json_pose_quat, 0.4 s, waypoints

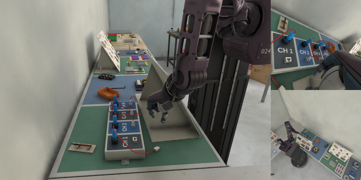R 161 -438 132, -12 14 -98, -87 -50 3, 14, tips 12 21 104, 13 58 106, 6 37 62, -8 34 55, -18 33 50. Base. Camera 638 -637 460, -88 23 -41, 25 97 0
{"arm": {"position": [0.161, -0.438, 0.132], "rotation": [0.033, -0.861, 0.500, 0.087], "gripper": 0.014, "thumb": [0.012, 0.021, 0.104], "index": [0.013, 0.058, 0.106], "middle": [0.006, 0.037, 0.062], "ring": [-0.008, 0.034, 0.055], "little": [-0.018, 0.033, 0.050]}, "base": [0.000, 0.000, 0.000]}

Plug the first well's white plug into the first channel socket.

{"arm": {"position": [0.162, -0.440, 0.034], "rotation": [0.038, -0.861, 0.500, 0.084], "thumb": [0.012, 0.020, 0.104], "ring": [-0.008, 0.034, 0.056], "little": [-0.017, 0.033, 0.050]}}
